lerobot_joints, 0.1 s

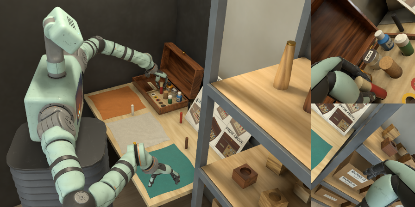R joints 34 81 -44 135 63 -73 81, 400 -258 202, 0 0 -100, 99 17 0, 81, tips 13 -10 103, 18 89 104, 3 90 105. L joints 20 78 -39 72 93 -31 11, 460 581 81, 0 -1 -100, -99 -14 0, 11, tips 13 -24 104, 19 -49 106, 4 -45 106. Torso joints 298. Base. Camera 313 -1149 1218, 5 81 -59, 100 -6 0
{"right_j1.pos": 34.1, "right_j2.pos": 80.7, "right_j3.pos": -43.9, "right_j4.pos": 135.1, "right_j5.pos": 63.2, "right_j6.pos": -73.3, "right_j7.pos": 81.2, "right_grip.pos": 100, "right_thumb_x.pos": 12.7, "right_thumb_y.pos": -10.4, "right_thumb_z.pos": 103.3, "right_index_x.pos": 17.8, "right_index_y.pos": 89.0, "right_index_z.pos": 104.3, "right_middle_x.pos": 3.4, "right_middle_y.pos": 89.7, "right_middle_z.pos": 105.3, "left_j1.pos": 19.9, "left_j2.pos": 78.0, "left_j3.pos": -39.5, "left_j4.pos": 71.7, "left_j5.pos": 92.8, "left_j6.pos": -30.9, "left_j7.pos": 11.1, "left_grip.pos": 13, "left_thumb_x.pos": 12.9, "left_thumb_y.pos": -24.0, "left_thumb_z.pos": 104.2, "left_index_x.pos": 18.7, "left_index_y.pos": -49.4, "left_index_z.pos": 105.6, "left_middle_x.pos": 3.9, "left_middle_y.pos": -44.9, "left_middle_z.pos": 106.0, "t1.pos": 297.9, "forward.pos": 0.0, "left.pos": 0.0, "turn_left.pos": 0.0}

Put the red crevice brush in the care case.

{"right_j1.pos": 34.1, "right_j2.pos": 80.7, "right_j3.pos": -43.9, "right_j4.pos": 135.1, "right_j5.pos": 63.2, "right_j6.pos": -73.3, "right_j7.pos": 81.2, "right_grip.pos": 100, "right_thumb_x.pos": 12.6, "right_thumb_y.pos": -10.3, "right_thumb_z.pos": 103.3, "right_index_x.pos": 17.8, "right_index_y.pos": 89.0, "right_index_z.pos": 104.3, "right_middle_x.pos": 3.4, "right_middle_y.pos": 89.6, "right_middle_z.pos": 105.3, "left_j1.pos": 19.9, "left_j2.pos": 77.3, "left_j3.pos": -39.6, "left_j4.pos": 71.1, "left_j5.pos": 92.6, "left_j6.pos": -30.6, "left_j7.pos": 10.6, "left_grip.pos": 0, "left_thumb_x.pos": 15.2, "left_thumb_y.pos": -34.4, "left_thumb_z.pos": 101.3, "left_index_x.pos": 17.4, "left_index_y.pos": -39.4, "left_index_z.pos": 101.8, "left_middle_x.pos": 3.9, "left_middle_y.pos": -44.0, "left_middle_z.pos": 105.2, "t1.pos": 297.9, "forward.pos": 0.0, "left.pos": 0.0, "turn_left.pos": 0.0}
